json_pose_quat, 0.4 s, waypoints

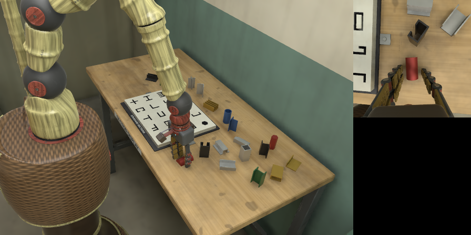R 448 -166 23, 13 7 -99, 24 -97 -3, 49. Base. Camera 70 -939 876, 32 72 -61, 93 -37 4
{"arm": {"position": [0.448, -0.166, 0.023], "rotation": [0.025, -0.991, -0.117, -0.067], "gripper": 0.049}, "base": [0.000, 0.000, 0.000]}

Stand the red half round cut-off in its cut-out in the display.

{"arm": {"position": [0.448, -0.166, 0.021], "rotation": [0.029, -0.991, -0.114, -0.066], "gripper": 0.009}}
